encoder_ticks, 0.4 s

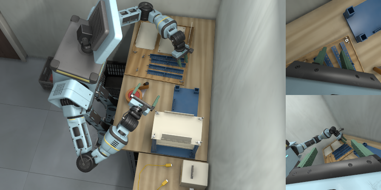R joints 51 54 -26 130 -69 39 -12, 403 -106 345, 24 97 -7, 92 -25 -31, 110. L joints 78 53 -65 98 -107 75 5, 545 277 105, 29 -20 -94, -59 -80 -1, 44. Torso joints 485. Base. Camera 587 -849 1778, -13 44 -89, 97 24 -2
2627,2658,1755,3522,1261,2494,1913,110,2940,2647,1312,3167,826,2901,2105,44,485,0,0,2048

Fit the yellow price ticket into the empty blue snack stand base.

2628,2658,1755,3522,1261,2494,1914,110,2946,2701,1345,2983,1014,2938,1550,20,485,0,0,2048
